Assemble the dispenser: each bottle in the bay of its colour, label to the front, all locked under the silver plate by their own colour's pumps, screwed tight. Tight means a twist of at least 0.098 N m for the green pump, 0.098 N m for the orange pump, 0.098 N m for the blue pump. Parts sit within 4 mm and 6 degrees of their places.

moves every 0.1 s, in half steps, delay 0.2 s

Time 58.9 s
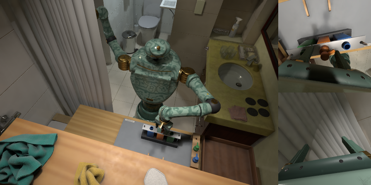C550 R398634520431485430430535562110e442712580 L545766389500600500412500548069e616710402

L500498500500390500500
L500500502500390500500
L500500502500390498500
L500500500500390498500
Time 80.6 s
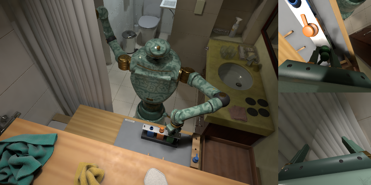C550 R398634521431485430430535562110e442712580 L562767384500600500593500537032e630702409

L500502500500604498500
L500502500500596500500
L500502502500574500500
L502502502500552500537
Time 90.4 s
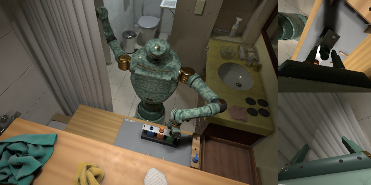C550 R398634520431485430430535562110e442712580 L563767384500600500508500400033e630716408

hold
L500500500500518500508
L500500500500540500500
L500500500500568500500
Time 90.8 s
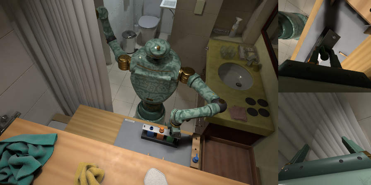C550 R398634521431485430430535562110e442712580 L562767384500600500500500400033e630715408

L500500500500590500500
L500500500500602500500e502478502
L500500502500606500500
L500500502500608500500
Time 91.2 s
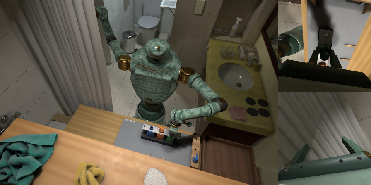C550 R398634520431485430430535562110e442712580 L562767384500600500448500415033e630712408

L500500500500608500500
L500500500500608500500
L500500500500608500500
L502500500500610500500
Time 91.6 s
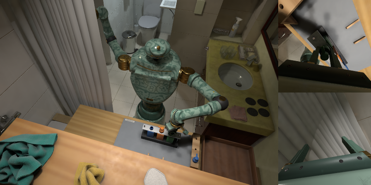C550 R398634520431485430430535562110e442712580 L562767384500600500403500476033e630709408

L502502500500610500500
L500502500500608500500
L500502500500608500500
L500504500500608500500
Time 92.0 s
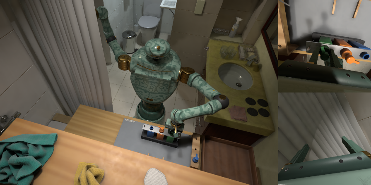C550 R397634521431485430430535562110e442712580 L562767384500600500414500551033e630706408

L502504500500608500500e498482502
L502506500500608500500
L502506500500608500500
L502508500500608500500
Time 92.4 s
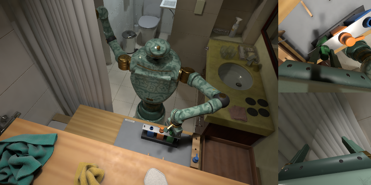C550 R397634521431485430430535562110e442712580 L562767384500600500474500597033e630703409

L502508500500608500500
L502510500500610500500
L500510500500610500500
L500510500500608500500
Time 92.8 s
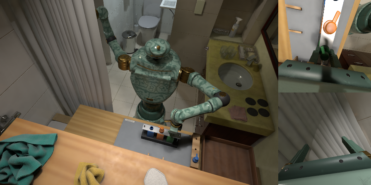C550 R397634521431485430430535562110e442712580 L562767384500600499550501587033e629701409

L502512500500606500500
L502512500500602500500
L502512500500594500500
L500512500500574500500
